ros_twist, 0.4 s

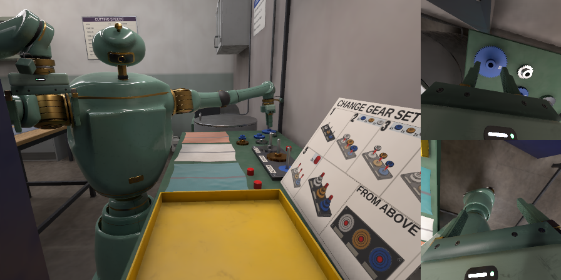R 331 -244 220, 0 0 -100, 0 -100 0, 110. L 121 832 53, 5 8 -100, 84 -55 0, 46. Base. Camera 1017 -241 322, -79 56 -26, 58 81 -1

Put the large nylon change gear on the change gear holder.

right_twist: {linear: {x: 0.000, y: 0.000, z: 0.000}, angular: {x: 0.00, y: 0.00, z: 0.00}}
right_gripper: {position: 0.110}
left_twist: {linear: {x: 0.004, y: 0.001, z: -0.034}, angular: {x: 0.00, y: 0.00, z: 0.00}}
left_gripper: {position: 0.046}
cmd_vel: {linear: {x: 0.000, y: 0.000}, angular: {z: 0.000}}
